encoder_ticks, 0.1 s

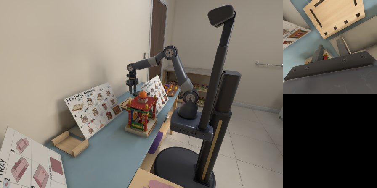R joints -4 36 73 1 72 19, 550 40 179, -3 2 -100, -26 -97 -1, 44. Torso joints 477. Base. Camera 32 1025 632, 37 -84 -39, -91 -41 3
2003,2461,2880,2062,2872,2262,44,477,0,0,2048

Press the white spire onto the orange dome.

2004,2461,2880,2062,2872,2260,44,477,0,-20,2048
